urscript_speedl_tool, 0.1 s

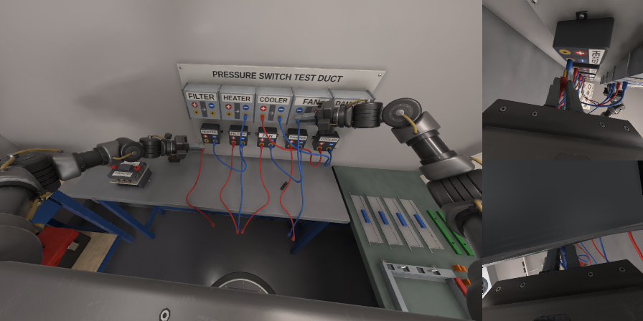R 224 360 534, -78 39 48, 43 90 -4, 12. L -183 518 540, 85 37 38, 42 -90 -5, 12. Base. Head 6 49. Camera 1532, 0 75 67, 100 0 0

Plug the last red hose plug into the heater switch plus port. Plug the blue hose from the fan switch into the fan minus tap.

speedl(in_tool([-0.070, 0.001, -0.037, 0.00, 0.00, 0.00]), a=5) # right
rq_move(254) # right
speedl(in_tool([0.000, 0.000, 0.000, 0.00, 0.00, 0.00]), a=5) # left
rq_move(254) # left
set_base([0.002, 0.000, 0.01])
set_head([0.00, 0.00])
